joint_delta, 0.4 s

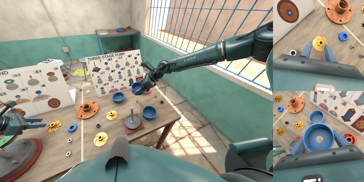R joints 115 33 -137 97 -38 21 -43, 535 -88 153, 26 58 -77, 91 -41 0, 91. L joints 24 91 -49 94 -58 42 -60, 427 464 68, 42 -38 -82, -68 -73 0, 42. Torso joints 397. Base. Camera 112 -12 530, 72 -11 -68, -15 -99 0

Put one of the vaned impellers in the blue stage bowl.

R628607475721298501705491 L500501500501500499500500
